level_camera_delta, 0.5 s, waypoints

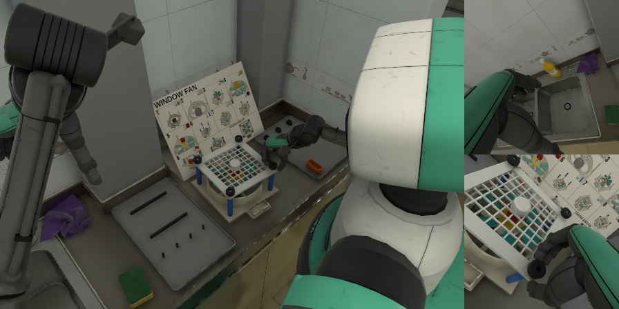R 138 808 813, 0 100 0, -73 0 68, 32, tips 15 22 124, 24 69 126, 6 68 125, -10 42 57, -22 41 52. L -227 332 339, 0 100 0, 87 0 -49, 96, tips 15 12 123, 21 -106 124, 4 -106 125, -13 -107 122, -28 -104 102. Base. Camera 1719, 0 69 73, 100 -1 0

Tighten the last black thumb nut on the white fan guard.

R497501500500382501499t500502501i500500500m500501501r500499507l500498505 L499500500 B500500500
